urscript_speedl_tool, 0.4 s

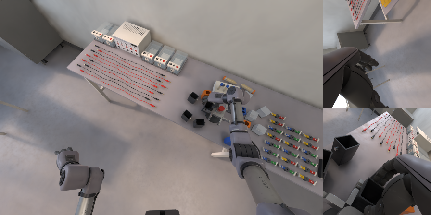R 329 813 335, 0 100 -1, -88 0 48, 52, tips 15 14 124, 24 81 126, 5 81 126, -11 40 63, -27 39 56. L -449 655 -41, -68 63 -36, 24 -27 -93, 96, tips 15 12 123, 26 -105 124, 5 -106 125, -16 -106 122, -40 -102 103. Base. Camera 917, 0 93 36, 100 0 0

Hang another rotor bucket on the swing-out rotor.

speedl(in_tool([-0.020, 0.082, -0.078, -0.01, -0.02, 0.17]), a=5) # right
rq_move(110) # right
set_thumb([-0.001, -0.002, 0.000]) # right
set_index([0.001, 0.003, 0.000]) # right
set_middle([0.000, 0.004, 0.000]) # right
set_ring([0.000, 0.000, 0.000]) # right
set_little([0.000, -0.001, 0.003]) # right
speedl(in_tool([0.000, 0.000, 0.000, 0.00, 0.00, 0.00]), a=5) # left
rq_move(0) # left
set_thumb([0.000, 0.000, 0.000]) # left
set_index([0.000, 0.000, 0.000]) # left
set_middle([0.000, 0.000, 0.000]) # left
set_ring([0.000, 0.000, 0.000]) # left
set_little([0.000, 0.000, 0.000]) # left
set_base([0.000, 0.000, 0.000])
